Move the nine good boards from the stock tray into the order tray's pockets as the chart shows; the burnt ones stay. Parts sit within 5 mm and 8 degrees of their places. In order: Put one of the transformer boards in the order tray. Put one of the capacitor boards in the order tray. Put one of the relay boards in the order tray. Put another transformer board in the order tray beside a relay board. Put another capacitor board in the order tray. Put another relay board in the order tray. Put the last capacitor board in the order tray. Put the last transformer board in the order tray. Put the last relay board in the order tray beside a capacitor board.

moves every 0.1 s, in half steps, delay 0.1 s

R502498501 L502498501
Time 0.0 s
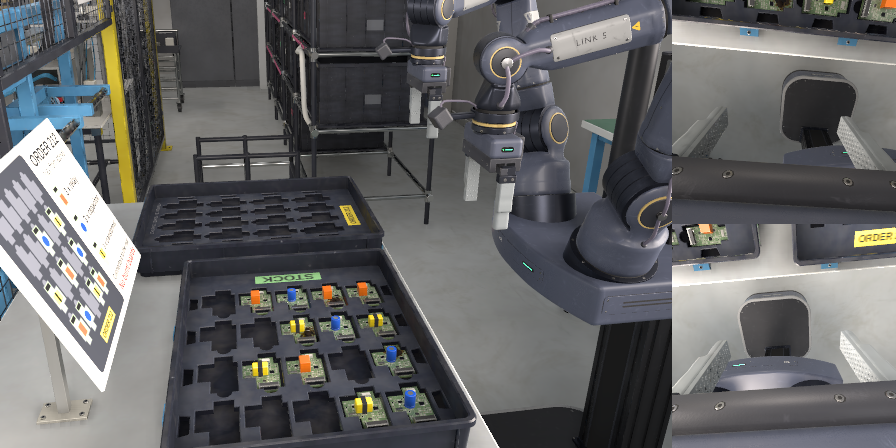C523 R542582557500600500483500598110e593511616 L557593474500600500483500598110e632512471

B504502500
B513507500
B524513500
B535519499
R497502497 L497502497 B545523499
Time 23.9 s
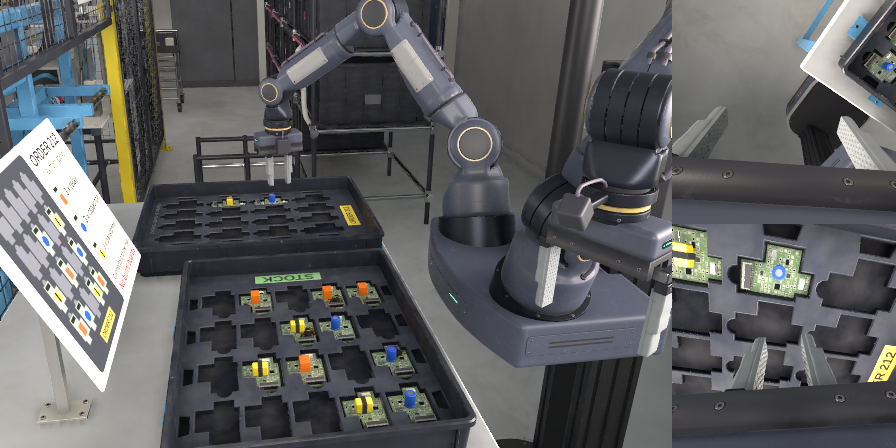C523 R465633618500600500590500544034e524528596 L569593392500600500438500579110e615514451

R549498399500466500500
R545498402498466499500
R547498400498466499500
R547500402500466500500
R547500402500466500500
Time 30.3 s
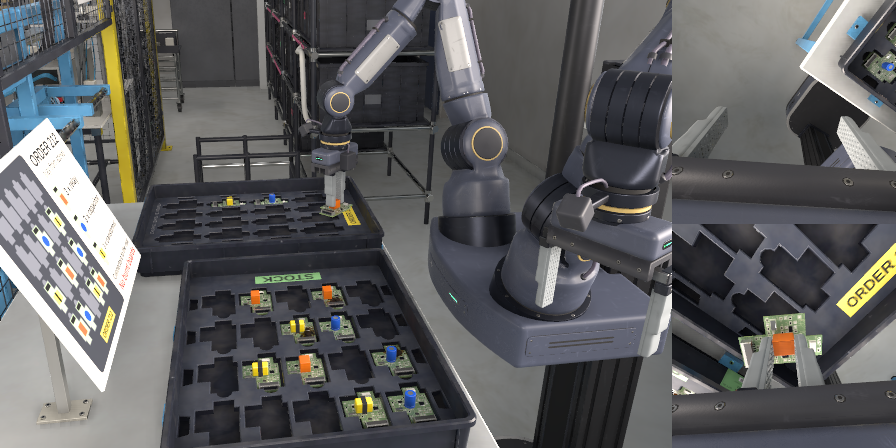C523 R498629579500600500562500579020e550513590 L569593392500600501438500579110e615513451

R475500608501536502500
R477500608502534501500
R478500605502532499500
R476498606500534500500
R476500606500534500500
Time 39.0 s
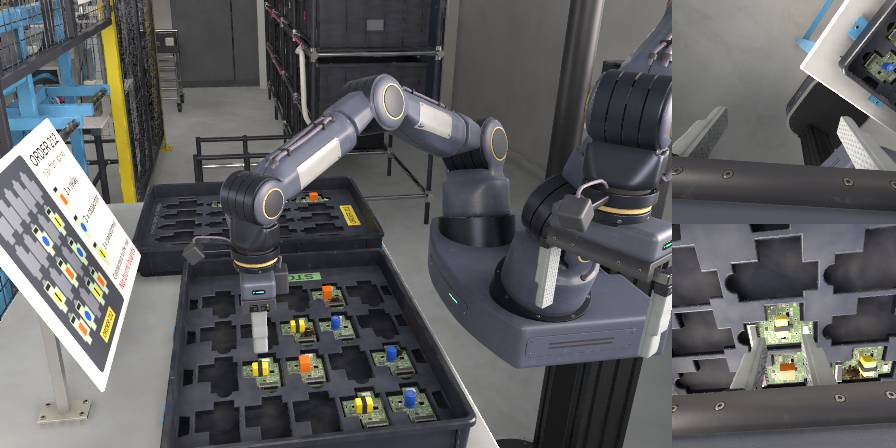C523 R471637450500600500483500599034e514560512 L569593392500600501438500579110e615514451

R500540500
R501532502
R502524501
R502514501
hold
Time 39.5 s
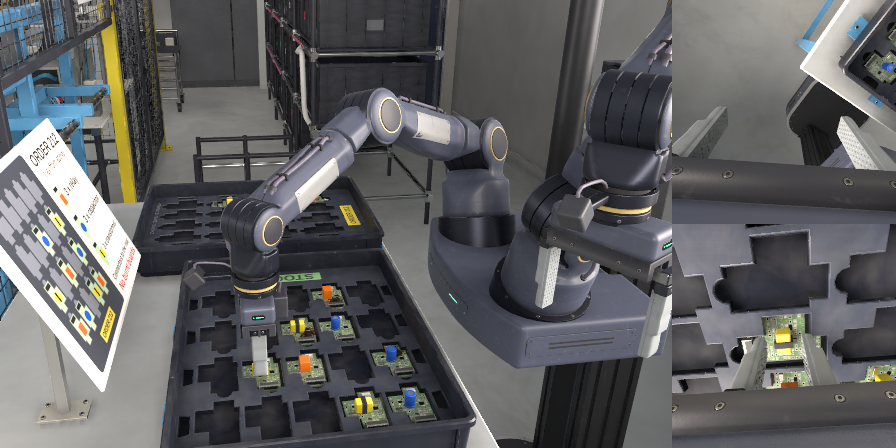C523 R471648449500600500483500599034e513565511 L569593392500600501438500579110e615514451

hold
R501498502500500500478
hold
hold
hold
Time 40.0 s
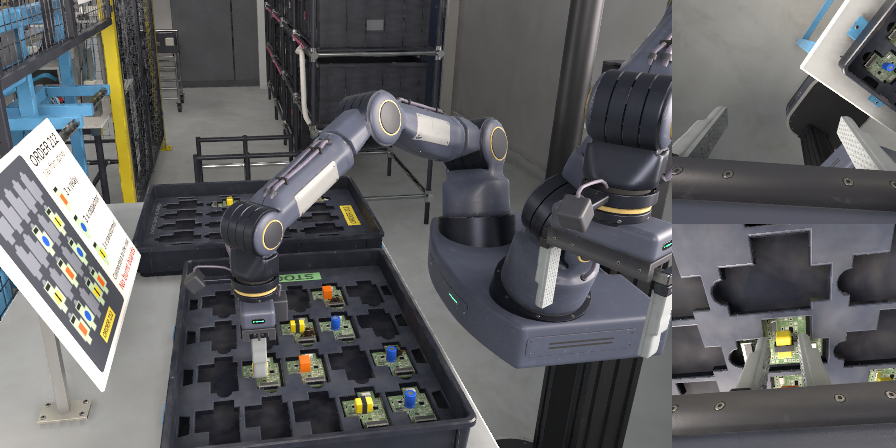C523 R471649449500600500483500599020e513566510 L569593392500600501438500579110e615514451

hold
hold
R503498503501500502492
hold
R502498501500500500500
R501498502
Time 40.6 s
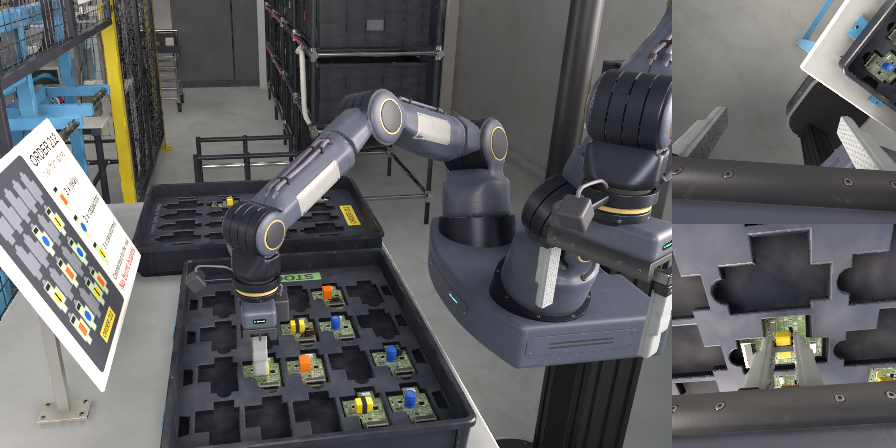C523 R471648449500600500483500599018e514565510 L569593392500600501438500579110e615514451

hold
R501496502
R501486502
R501470504500502500500
R503444510500508500500
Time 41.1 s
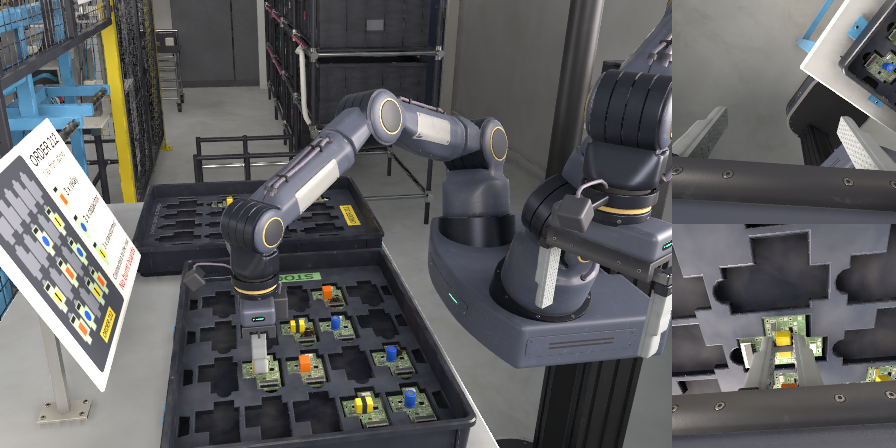C523 R471647449500600500483500599018e514565510 L569593392500600501438500579110e615514451

R504424520500514500500
R506426548500520500500
R509438577500524500500
R509462598500526500500
R509484604500526500500
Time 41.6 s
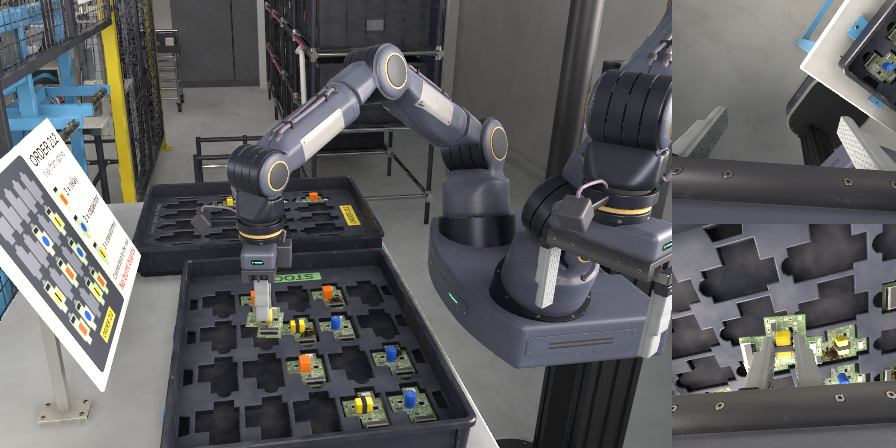C523 R472630462499600500500500600018e516548520 L569593392500600501438500579110e615514451

R510496606500526500500
R511498610502526499500
R511498612501526498500e509454570
R512498607499526498500e511460570
R511498610500526500500e516462566
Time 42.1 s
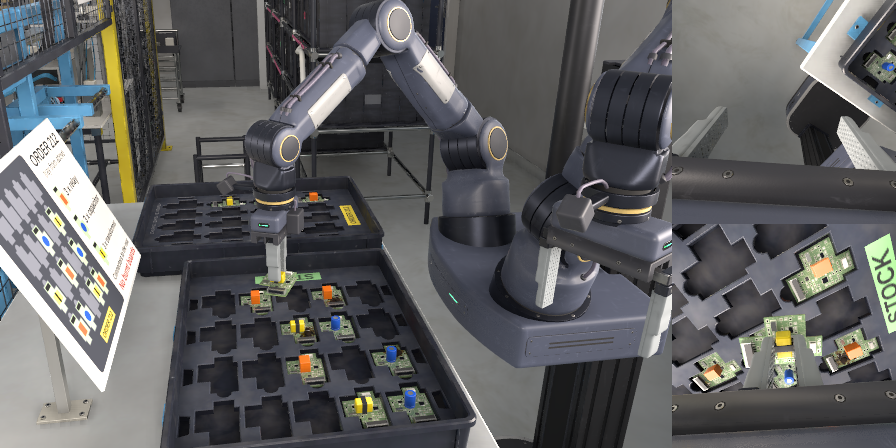C523 R475629491500600500525500597018e519531539 L569593392500600501438500579110e615513451

R511498610500526500500e519466563
R510498608500526500500e521470561
R510498608502526499500e522474558
R510498608502524499500
R511498610500526500500
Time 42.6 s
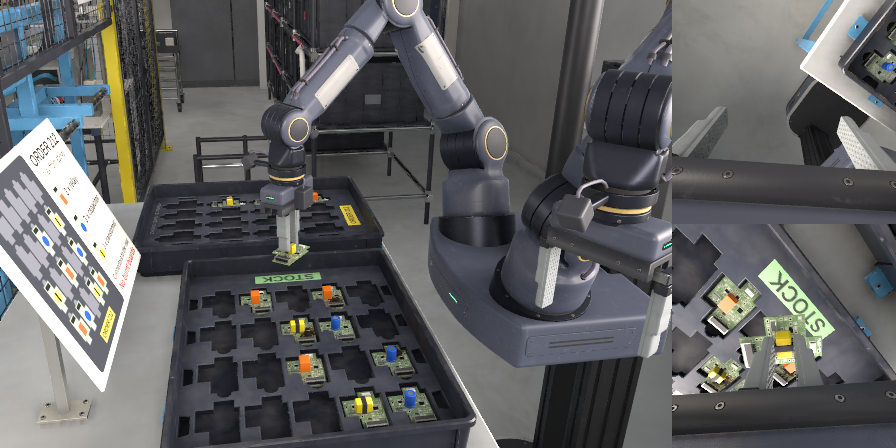C523 R477629520500600500548500588018e525522557 L569593392500600501438500579110e615513451

R511498610500526500500
R512498607502526499500
R511498610502526499500
R510498608500526500500
R510500608500526500500
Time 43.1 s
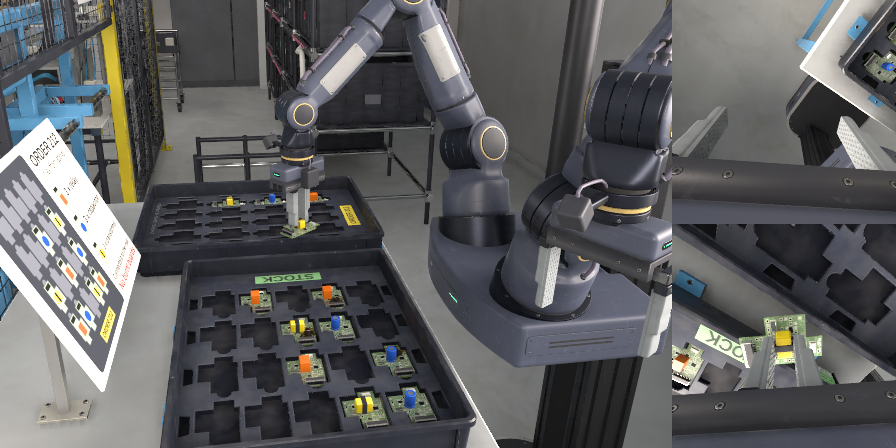C523 R480629551500600500569500573018e532517572 L569593392500600501438500579110e615513451

R511500605500524500500
R513498609500526500500
R510498608500526500500
R510498608502526499500
R510500608502526499500
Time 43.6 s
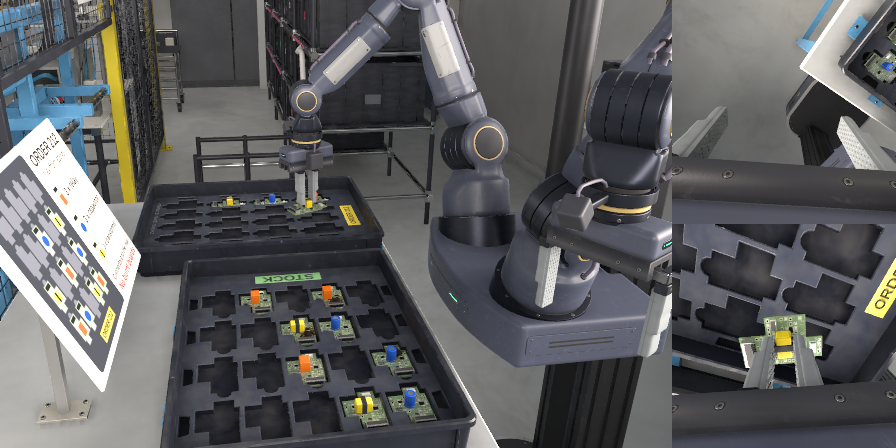C523 R483629580500600499584500554018e539516584 L569593392500600501438500579110e615513451

R510500606500524500500
R510500606500524500500
R510502606502526501500
R511508603502526501500
R510522593500524500500
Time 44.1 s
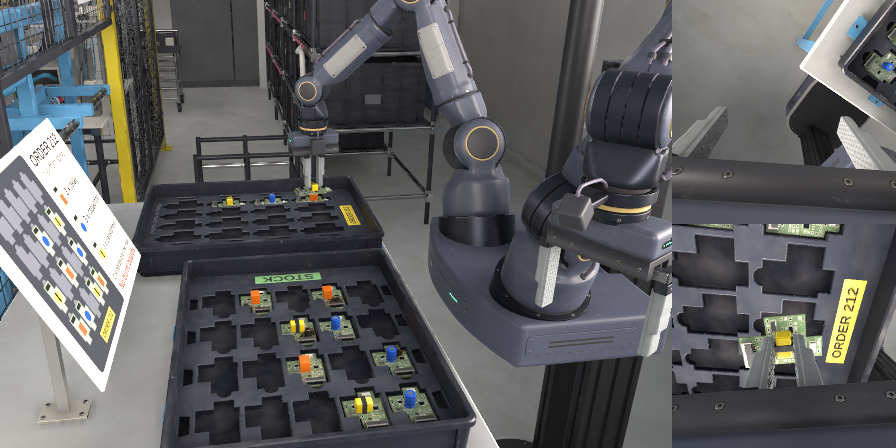C523 R486629610500600500595500531018e540517591 L569593392500600501438500579110e615513451

R508532579500522500500
R504534547500514500500
R504528520500508500500
R501514504
hold
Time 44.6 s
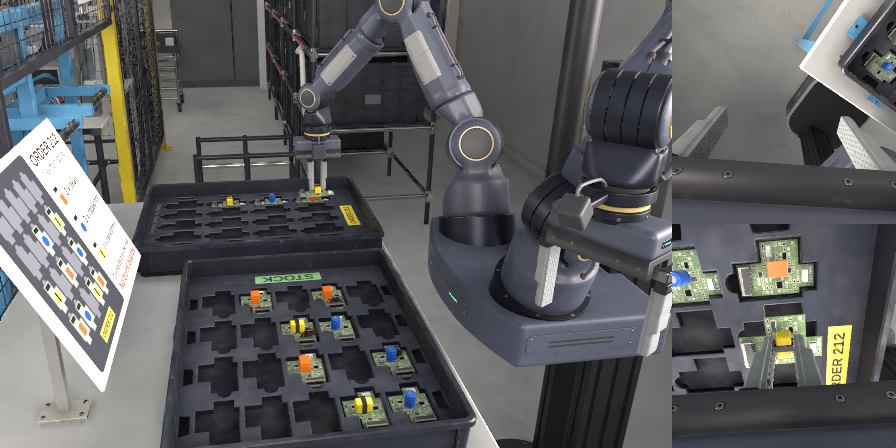C523 R487637624500600499598500517018e533522595 L569593392500600500438500579110e615513451

hold
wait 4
R501500498
hold
hold
hold
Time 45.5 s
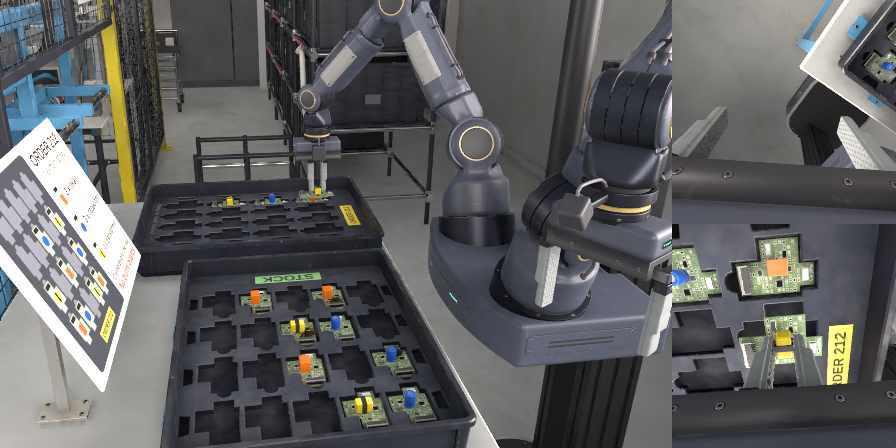C523 R487637623500600500598500517018e533522595 L569593392500600500438500579110e615513451

R501516502
R501534504
R501542504
R501538502
R502528499
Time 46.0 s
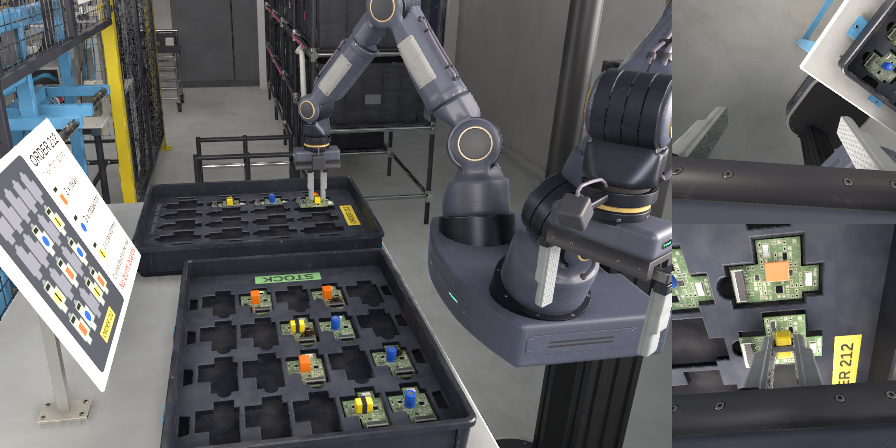C523 R487645624501600500598500517018e529525597 L569593392500600500438500579110e615513451

R502520499501500502516
hold
R502502499
hold
hold
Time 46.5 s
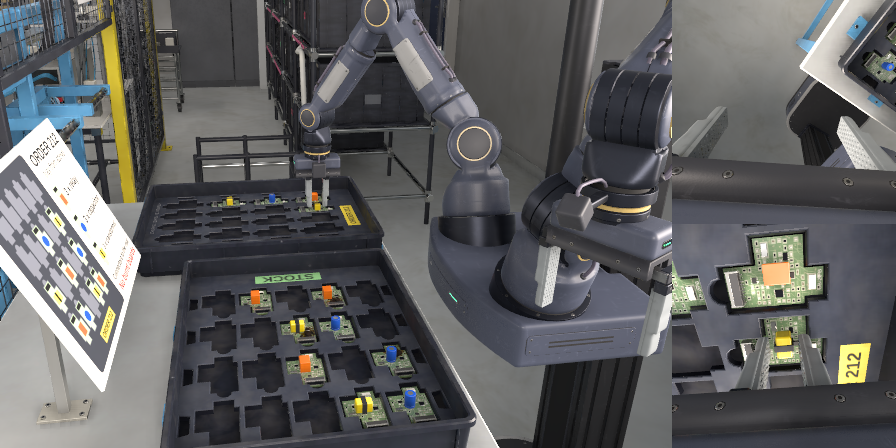C523 R487649624500600500598500517034e526527598 L569593392500600500438500579110e615513451

R502498499
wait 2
R502486499
R501470498
R503448489500490500500
R504434474500480500500
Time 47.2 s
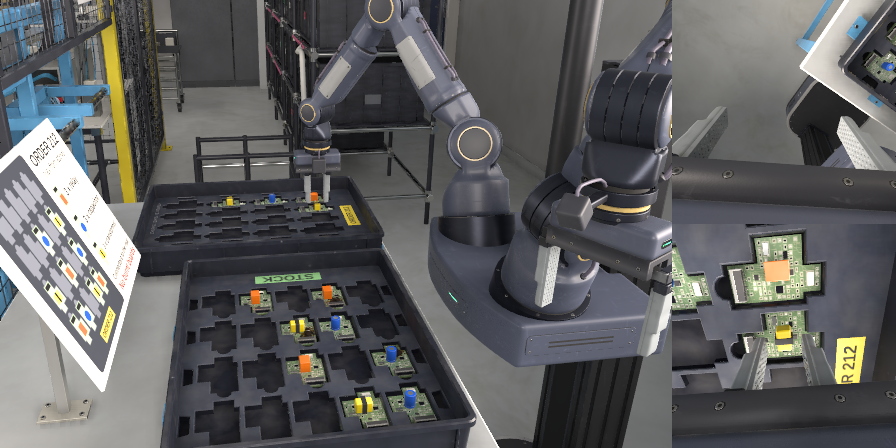C523 R487644623500600500598500518034e528526597 L569593392500600500438500579110e615513451

R508440445500474500500
R510458417500470500500
R511476400499468498500
R512490396499468498500
R512498396500468500500
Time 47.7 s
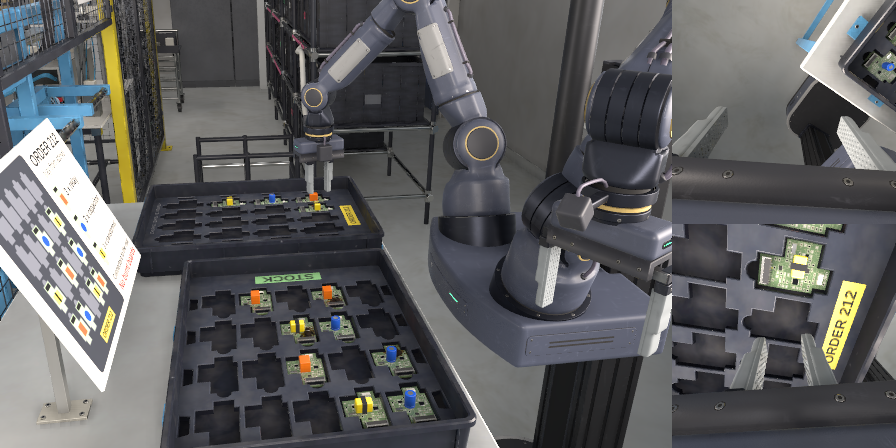C523 R489632603500600500590500544034e540517591 L569593392500600500438500579110e615513451

R511500394500468500500
R511500394500468500500
R511500394500468500500
R512500396500470500500
R512500396498470499500
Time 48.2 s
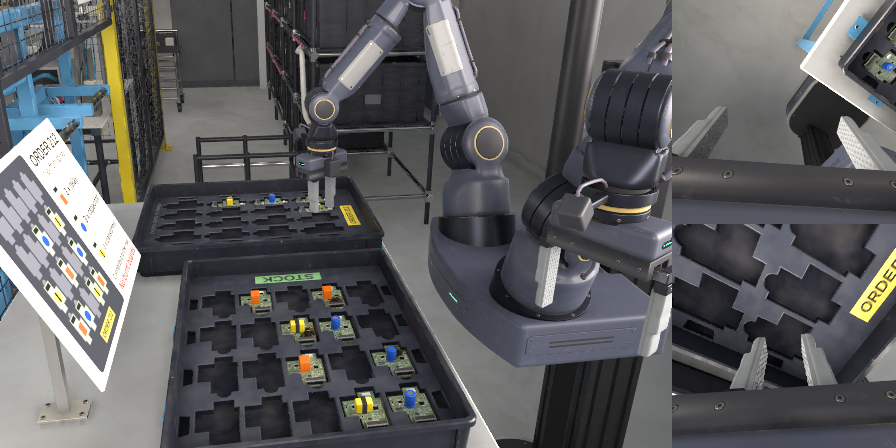C523 R491633574500600501572500569034e542515585 L569593392500600500438500579110e615513451

R511500394498468499500
R513498398500468500500
R513498393500468500500
R511500394498468501500
R510500396498468501500
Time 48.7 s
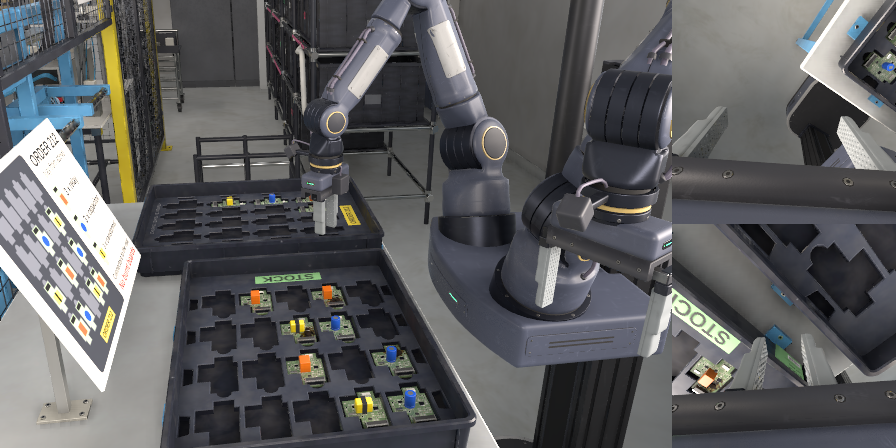C523 R494633545500600501548499588034e537515574 L569593392500600500438500579110e615513451

R512498396498468501500
R513498398498468501500
R512500396500468500500
R512500396500468500500
R511500394498468499500
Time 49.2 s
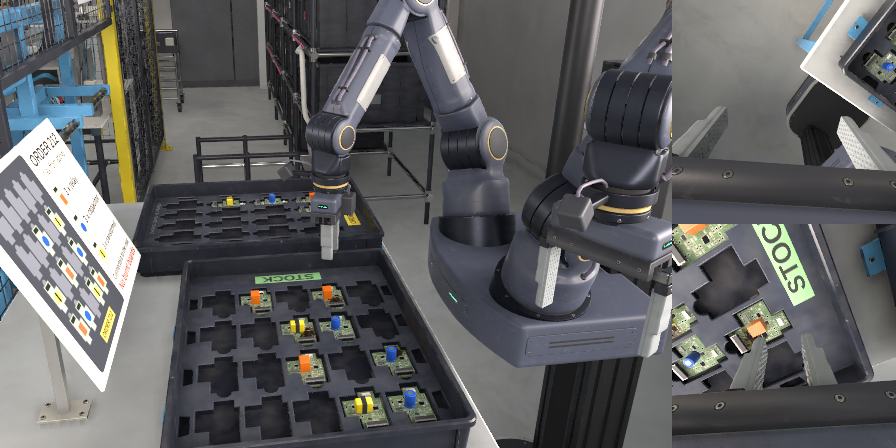C523 R497633516500600501519499598034e532517560 L569593392500600500438500579110e615513451

R510500396498470499500
R511502398498468501500e480528441
R512508409500470500500e481530445
R511514421500476500500e484530446
R506518446498482501500
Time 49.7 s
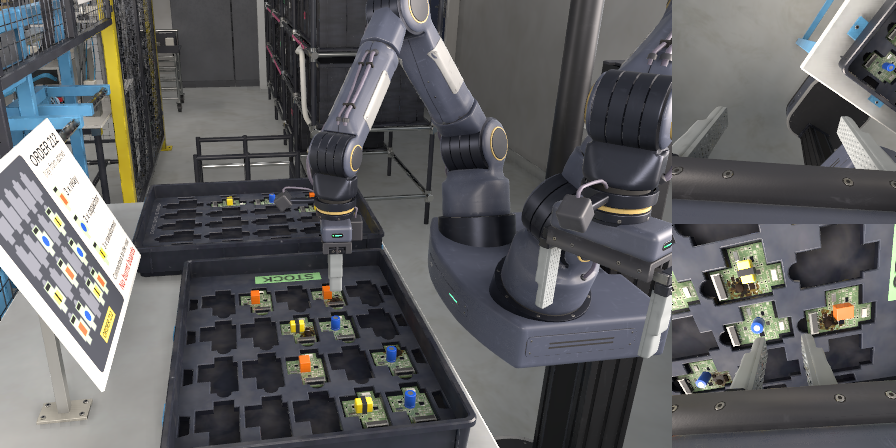C523 R499634491500600501493499600034e526524543 L569593392500600501438500579110e615514451

R503518476498488501500
R502512493
hold
hold
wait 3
R501498504
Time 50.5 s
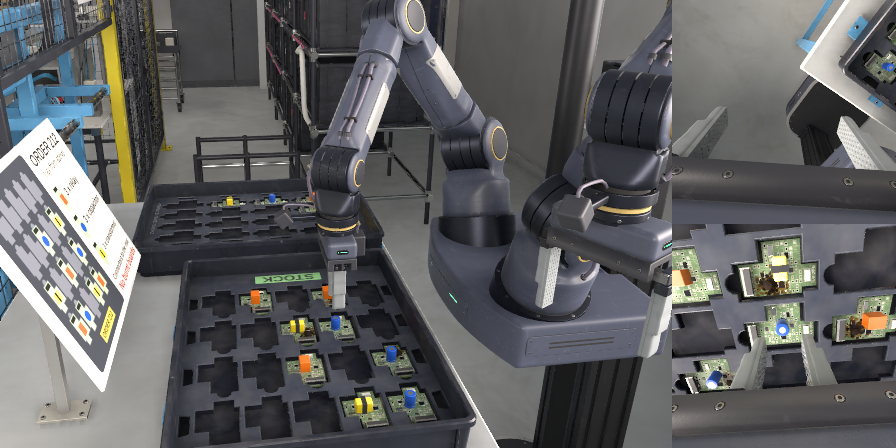C523 R500637482500600500483500599034e524528537 L569593392500600501438500579110e615513451

hold
hold
hold
R500516500
R500534500
R500540500
